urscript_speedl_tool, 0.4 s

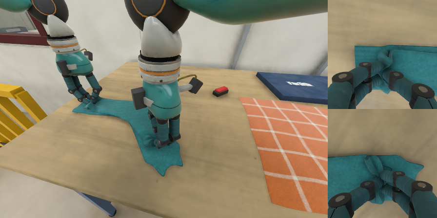R -7 222 171, -1 100 -1, 46 0 -89, 0, tips 0 -8 146, 12 5 147, -12 4 147. L -242 222 327, 1 100 0, 99 -1 -11, 0, tips 0 7 147, 12 -6 147, -12 -6 148. Base. Head 18 39. Camera 249, 0 63 78, 100 0 0

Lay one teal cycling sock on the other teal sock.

speedl(in_tool([0.001, 0.002, -0.004, 0.00, 0.00, 0.00]), a=5) # right
rq_move(241) # right
set_thumb([0.000, -0.055, 0.013]) # right
set_index([0.000, 0.050, 0.009]) # right
set_middle([0.000, 0.053, 0.009]) # right
speedl(in_tool([0.000, -0.003, -0.003, 0.00, 0.00, 0.00]), a=5) # left
rq_move(228) # left
set_thumb([0.000, 0.069, 0.015]) # left
set_index([0.000, -0.063, 0.010]) # left
set_middle([0.000, -0.066, 0.011]) # left
set_base([0.000, 0.000, 0.000])
set_head([0.00, 0.00])
